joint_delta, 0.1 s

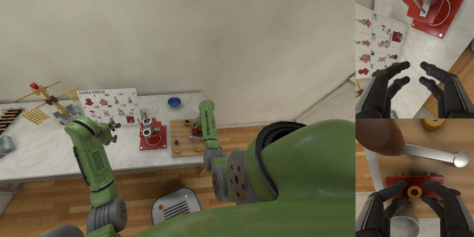R joints 21 6 23 72 44 -125 -51, 490 -350 55, 0 0 -100, 27 96 0, 31, tips 19 -23 147, 18 23 147, -18 22 146, -18 -23 147. L joints 2 -24 64 88 135 127 139, 523 213 261, 45 2 -89, -89 -10 -45, 21, tips 18 19 147, 18 -18 146, -18 -18 146, -18 18 146. Torso joints 799. Base. Camera 102 -26 836, 56 -20 -81, -34 -94 0

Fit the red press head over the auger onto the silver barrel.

R500500500501500500500491t500505500i500495500m500496500r500505500 L500500500500500500500501t500499500i500500500m500500500r500500500 B500500500
